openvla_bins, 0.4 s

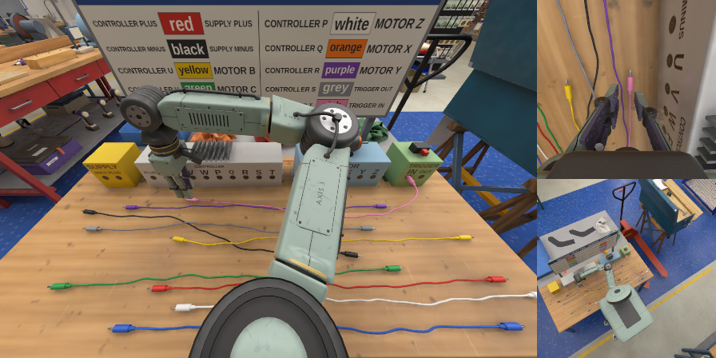R -245 29 534, -2 69 72, 10 -72 69, 25. Base. Head 0 46. Camera 477, 0 -69 -72

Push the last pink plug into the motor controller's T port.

129 145 154 128 127 129 44 128 128 128 128 128
